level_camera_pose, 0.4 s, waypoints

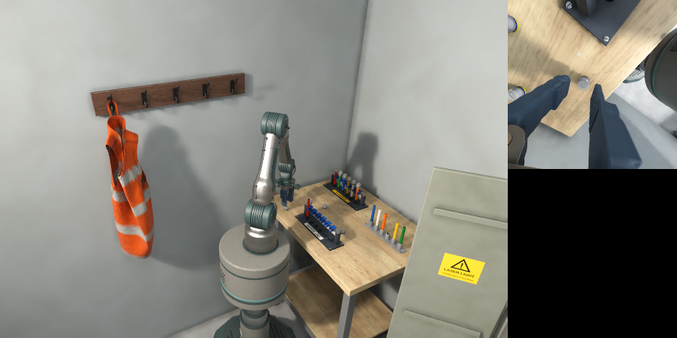R 170 1165 1686, 0 100 0, -68 0 -74, 38. Base. Camera 1218, 0 49 87, 100 0 0
R543791671500600500432500426038 B500500500

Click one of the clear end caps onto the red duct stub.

R543801672501600501432501427038
